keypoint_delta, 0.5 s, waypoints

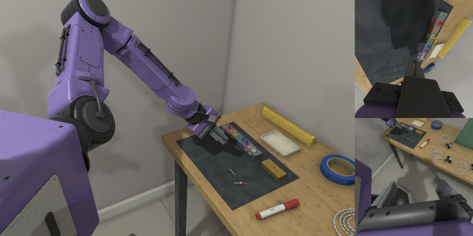R -27 390 159, 33 71 62, 92 -10 -37, 94. L 147 600 733, 67 74 5, 65 -62 44, 6. Base. Camera 1412, 0 58 82, 100 0 0

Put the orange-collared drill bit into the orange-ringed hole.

R500500500 L528486540474525488475515517 B500500500
